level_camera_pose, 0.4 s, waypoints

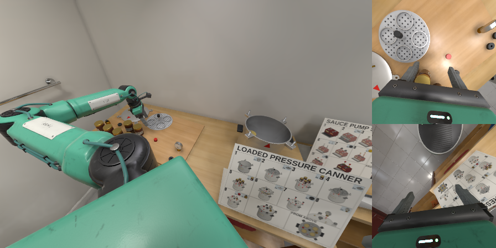R 371 311 -24, 0 100 0, -54 0 84, 110. L -257 508 618, 26 96 6, 25 0 -97, 77. Base. Head 57 41. Camera 1456, 0 66 75, 100 0 0
R593578244500600500446500584110 L436627404526596506525500403077 B500500500 E500500

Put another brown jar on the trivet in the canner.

L418632406528595512540499408077
